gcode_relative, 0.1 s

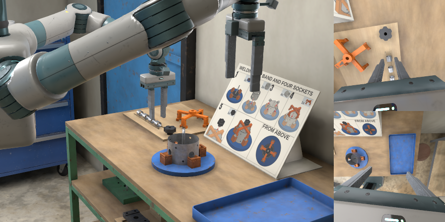R 642 -318 363, 0 0 -100, 0 -100 0, 128. L 635 329 55, -1 0 -100, -99 -17 1, 37. Camera -34 -1571 751, 33 89 -32, 94 -35 0

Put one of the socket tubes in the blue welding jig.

T2 G91 G1 X0.4 Y-0.5 Z-5.0
